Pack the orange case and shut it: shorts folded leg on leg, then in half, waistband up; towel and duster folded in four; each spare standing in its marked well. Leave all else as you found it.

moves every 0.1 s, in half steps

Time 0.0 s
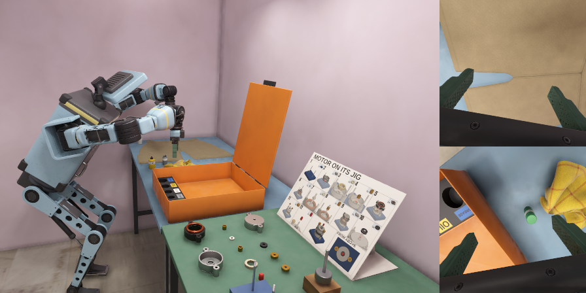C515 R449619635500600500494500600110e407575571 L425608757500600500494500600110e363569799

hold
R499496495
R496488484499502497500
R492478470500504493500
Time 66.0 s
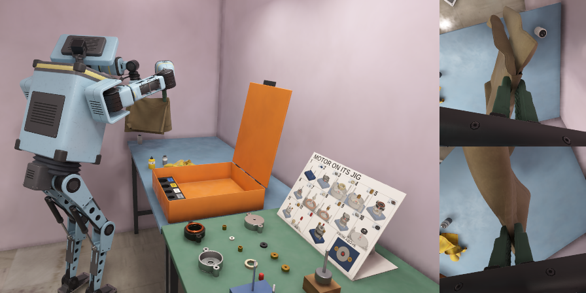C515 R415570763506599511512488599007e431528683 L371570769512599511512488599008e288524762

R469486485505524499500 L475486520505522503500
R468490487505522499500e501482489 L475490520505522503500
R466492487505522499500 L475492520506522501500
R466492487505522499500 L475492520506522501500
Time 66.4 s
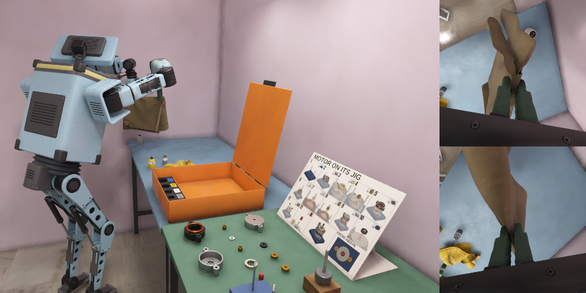C515 R408568760510599514529484594007e431524681 L365568774513598513528484595008e282524763

R466494487504522498500 L477494519506522501500
R469496489504520498500 L481496517506520501500
R473496491504516498500 L482498515506518501500e478492501
R479496493504512498500 L487496511503514502500e486496501
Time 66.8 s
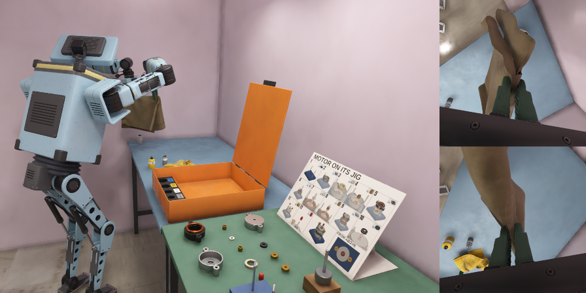C515 R401567758513598516542480589007e430522682 L361567778514598515542480589008e277524764

R485498494503510499500 L492496507503508502500e493498500
R493500496 L495500504
L499500502
hold
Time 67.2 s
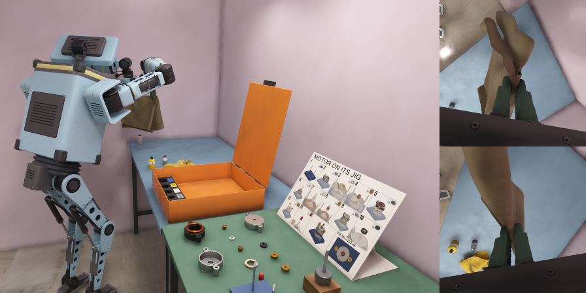C515 R399567757514598516546479586007e429522682 L360567779514598516545479587008e276524764

hold
hold
hold
hold
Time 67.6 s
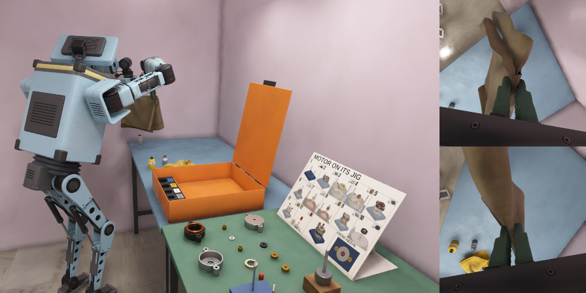C515 R399567757514598516546479586007e429522682 L360567779514598516545479587008e276524764

B500499499
B499497497
B499494496
B498492494
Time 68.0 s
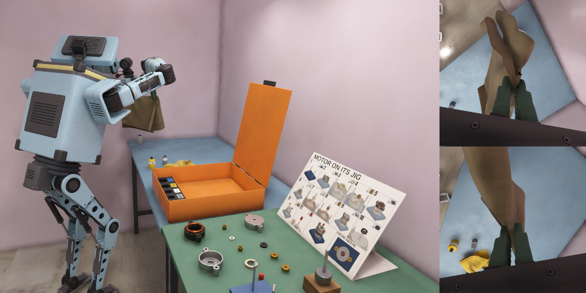C515 R401567756514598516546479586007e431522680 L361567778514598516546479587008e278524764

B498489491
L500498500500502500500 B497486489
B497484487
L501500498 B497482486
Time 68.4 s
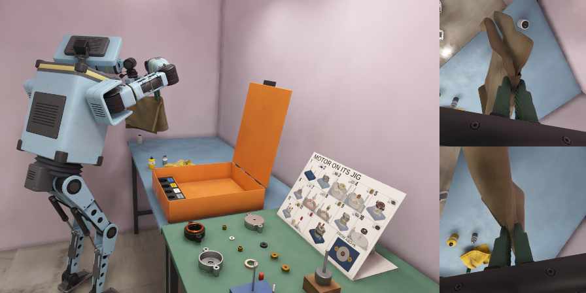C515 R409567749515598516549479585007e436522673 L370567772515598515549479585008e286524761

B496479484
B495477482
B495475480
B495473478
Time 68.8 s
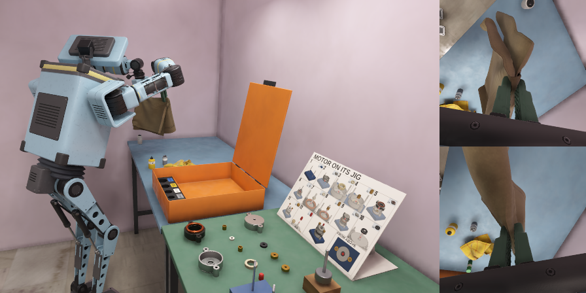C515 R422567738516598515553479582007e445522660 L384567763516598514553479582008e300524756

B494471477
B493469475
B493468474
B493466473
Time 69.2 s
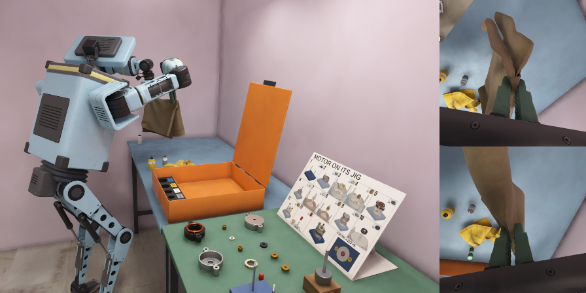C515 R438567721517598514559479578007e456522641 L403567748517598513559479578008e318524748

B493465472
B493464471
B492463470
B492461470
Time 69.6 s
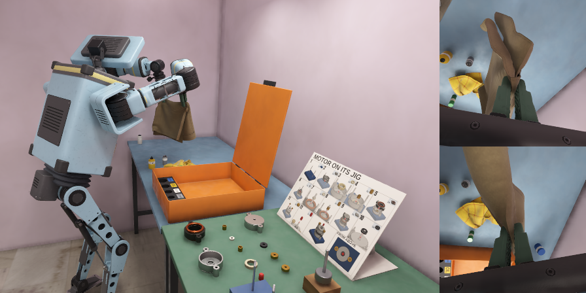C515 R456567699518598512566479572007e467522618 L423567730518598512566479572008e339524737

B492460469
B491460468
B491461468
B491460468
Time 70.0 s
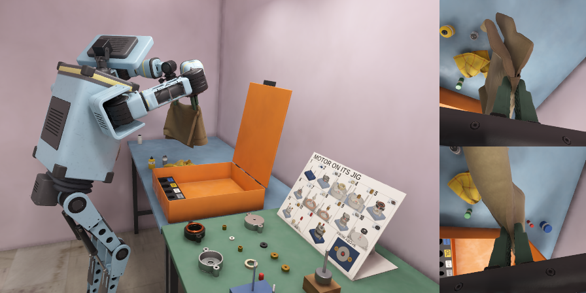C515 R474567673519598510572479566007e476522592 L444567707519598510572479566008e360524722

B492460468
B492460469
B492461469
B492461469
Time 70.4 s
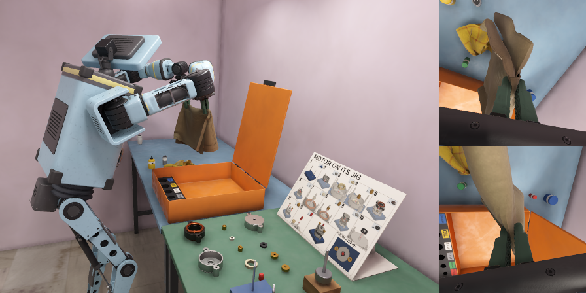C515 R489567646520598509578479559007e484522565 L462567682520598508578479559008e381524706

B492461469
L498498499 B492463470
B492464471
B492465472
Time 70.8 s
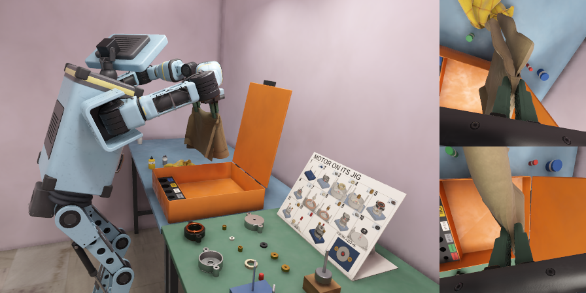C515 R501567619520598507583479551007e488522539 L477567658520598506583479551008e398524688

B493466473
B494468475
B494470476
B494471477
